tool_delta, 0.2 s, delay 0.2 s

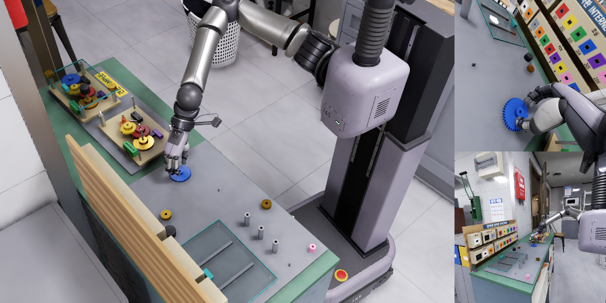R -138 1012 874, 0 100 0, -47 0 -88, 29, tips 13 19 104, 20 60 105, 5 60 106, -8 34 55. Base. Camera 1054, 0 74 68, 100 0 0

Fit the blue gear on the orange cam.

R500499511500500500495t500504500i500496500m500495500r500500500 B500500500
